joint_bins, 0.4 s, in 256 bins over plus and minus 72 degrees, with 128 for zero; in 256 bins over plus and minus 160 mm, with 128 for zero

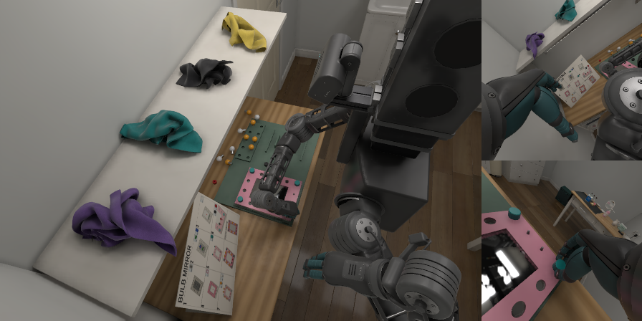R joints 50 1 -91 83 84 -101 -115, 253 71 56, 0 0 -100, -93 -36 0, 17, tips 14 30 124, 24 64 125, 6 62 125, -10 40 64. L joints 112 134 -24 138 142 -114 22, 72 374 574, 0 0 -100, -100 0 0, 96, tips 15 12 123, 21 -106 124, 4 -106 125, -13 -107 122. Torso joints 660. Base. Camera 159 537 1250, 28 -47 -84, -93 -36 -11

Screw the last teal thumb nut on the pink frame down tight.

111 153 146 152 118 164 192 6 128 128 128 128 127 129 127 129 128 128 128 125 128 128 128 128 128 128 128 255 128 128 128 128 128 128 128 128 128 128 128 128 128 128 128 128
